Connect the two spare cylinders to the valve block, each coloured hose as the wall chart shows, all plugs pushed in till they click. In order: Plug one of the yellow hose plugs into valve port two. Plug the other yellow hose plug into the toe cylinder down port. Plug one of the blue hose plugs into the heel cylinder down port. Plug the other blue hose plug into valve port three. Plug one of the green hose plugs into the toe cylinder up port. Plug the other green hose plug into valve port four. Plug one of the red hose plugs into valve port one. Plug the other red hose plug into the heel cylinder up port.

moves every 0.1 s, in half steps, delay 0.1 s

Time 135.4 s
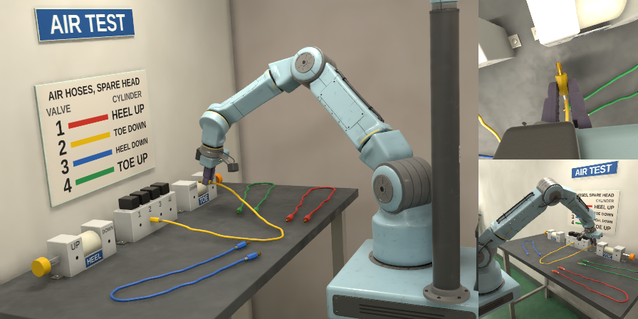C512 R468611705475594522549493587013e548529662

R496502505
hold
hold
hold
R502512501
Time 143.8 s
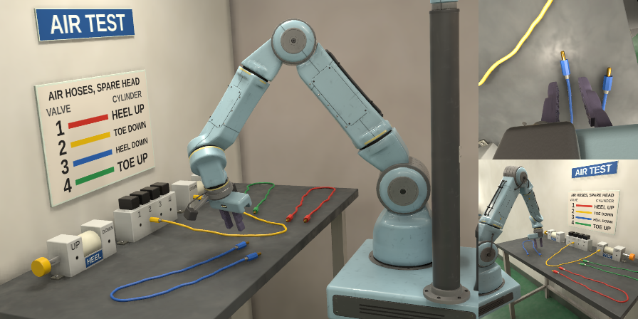C512 R488619617521595524574500433027e531510607

R507538509
R509544510
R506542507
R501534503
R502526501
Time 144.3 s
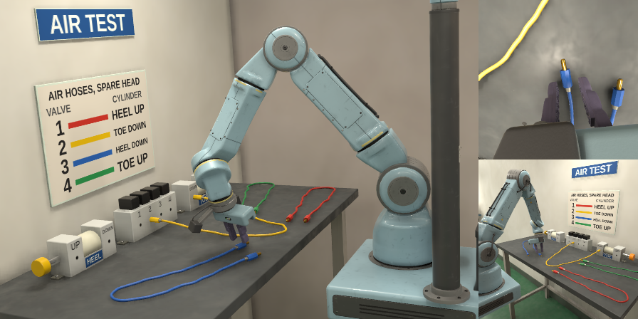C512 R489629619521595524574500433027e525514608

R502514501500500500473
R503506499
R503502497
R503500497
hold
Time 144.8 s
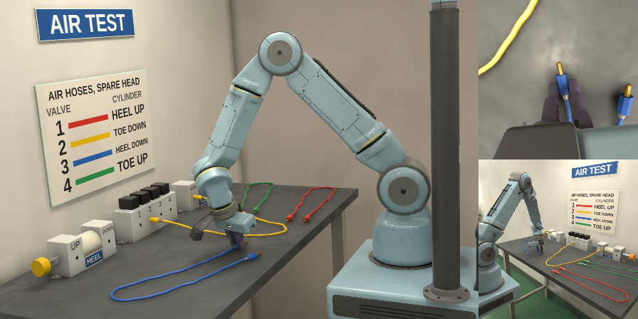C512 R490632619522595524574500433013e524515608

hold
R498488499500496500500
R494474500500492500500
R489460500500482500500
R487452502500472500500
